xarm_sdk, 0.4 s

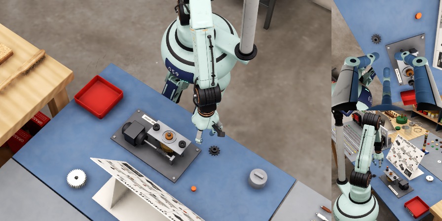R 286 277 154, 0 2 -100, 67 -75 -1, 41, tips 0 -28 147, 25 14 147, -24 14 146. Base. Camera 1095 720 1711, -43 -33 -84, -60 80 0
arm.set_servo_cartesian([286.1, 276.7, 154.3, -179.5, -0.8, 41.7])
arm.set_gripper_position(245)
arm.move_thumb(0.0, -28.3, 146.9)
arm.move_index(24.9, 14.3, 146.6)
arm.move_middle(-24.5, 14.2, 146.4)
base.move(0.0, 0.0, 0.0)

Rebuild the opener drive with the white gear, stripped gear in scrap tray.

arm.set_servo_cartesian([327.1, 239.1, 153.9, -179.5, -0.2, -10.1])
arm.move_thumb(0.0, -28.0, 146.8)
arm.move_index(25.0, 14.5, 146.6)
arm.move_middle(-24.6, 14.4, 146.3)
base.move(-0.2, -0.1, 0.0)
